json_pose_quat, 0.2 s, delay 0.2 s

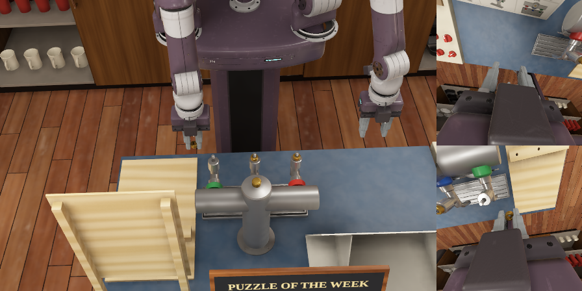R 350 -150 289, -1 -1 -100, 0 -100 1, 18. L 352 315 317, -1 0 -100, -1 -100 0, 44. Base. Camera 1235 -33 1326, -64 -4 -76, 0 100 -5
{"right": {"position": [0.350, -0.150, 0.289], "rotation": [0.005, 1.000, 0.000, -0.003], "gripper": 0.018}, "left": {"position": [0.352, 0.315, 0.317], "rotation": [0.001, -1.000, 0.006, 0.004], "gripper": 0.044}, "base": [0.000, 0.000, 0.000]}

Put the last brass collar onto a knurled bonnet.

{"right": {"position": [0.384, -0.101, 0.314], "rotation": [0.001, 1.000, 0.001, -0.004], "gripper": 0.000}, "left": {"position": [0.353, 0.316, 0.317]}}
